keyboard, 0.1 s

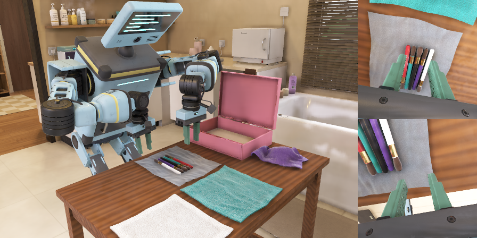R -152 493 1128, 7 99 7, -75 10 -66, 34. L 37 425 1049, -1 100 1, -74 0 -67, 36. Base. Camera 1287, -1 31 95, 100 3 0

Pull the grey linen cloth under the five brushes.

R> a2 f3 w4 k1 j1 L> a11 f12 s13
